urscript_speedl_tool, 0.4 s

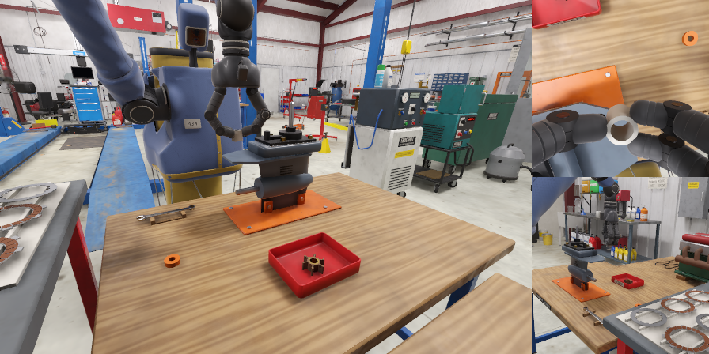R -69 107 605, -1 100 0, -97 -1 -22, 16, tips 0 -22 158, 15 17 160, -15 17 160. Camera 384, 1 33 94, 100 -2 0

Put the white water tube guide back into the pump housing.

speedl(in_tool([-0.083, -0.069, -0.054, 0.00, 0.00, -1.29]), a=5)
rq_move(253)
set_thumb([0.000, 0.000, 0.000])
set_index([0.000, 0.000, 0.000])
set_middle([0.000, 0.000, 0.000])
